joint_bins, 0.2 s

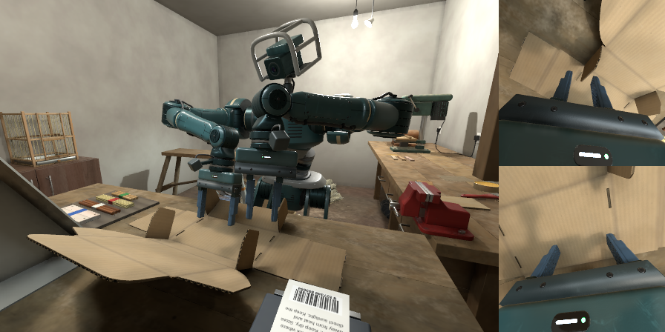R joints 95 17 -103 90 -99 75 -104, 512 -32 33, 24 -1 -97, -2 -100 1, 88. L joints 92 25 -85 73 -100 88 -111, 599 138 112, 22 1 -98, 35 -93 7, 36. Torso joints 326. Base. Camera 971 302 298, -87 -44 -23, -45 89 -1

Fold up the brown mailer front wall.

128 127 128 128 128 128 128 210 129 124 130 120 129 131 151 101 128 128 128 128
